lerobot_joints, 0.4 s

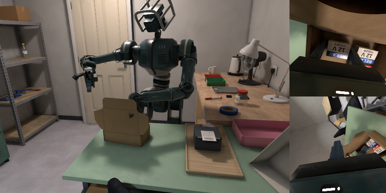R joints 67 63 -69 110 60 -33 -67, 580 -199 1122, 75 48 -46, -39 -25 -89, 0. L joints 52 8 -66 69 36 -82 57, 550 25 866, 27 1 -96, 5 -100 0, 73. Torso joints 483. Base. Camera 1376 444 1393, -88 -36 -31, -37 93 -3
{"right_j1.pos": 66.5, "right_j2.pos": 62.8, "right_j3.pos": -68.7, "right_j4.pos": 109.9, "right_j5.pos": 60.1, "right_j6.pos": -33.2, "right_j7.pos": -67.2, "right_grip.pos": 0, "left_j1.pos": 52.5, "left_j2.pos": 7.9, "left_j3.pos": -66.4, "left_j4.pos": 69.2, "left_j5.pos": 36.1, "left_j6.pos": -81.8, "left_j7.pos": 57.2, "left_grip.pos": 67, "t1.pos": 483.1, "forward.pos": 0.0, "left.pos": 0.0, "turn_left.pos": 0.0}

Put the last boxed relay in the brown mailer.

{"right_j1.pos": 66.6, "right_j2.pos": 62.8, "right_j3.pos": -68.7, "right_j4.pos": 110.0, "right_j5.pos": 60.1, "right_j6.pos": -33.3, "right_j7.pos": -67.2, "right_grip.pos": 0, "left_j1.pos": 54.9, "left_j2.pos": 12.4, "left_j3.pos": -63.2, "left_j4.pos": 80.6, "left_j5.pos": 39.4, "left_j6.pos": -90.8, "left_j7.pos": 56.9, "left_grip.pos": 67, "t1.pos": 482.9, "forward.pos": 0.0, "left.pos": 0.0, "turn_left.pos": 0.0}
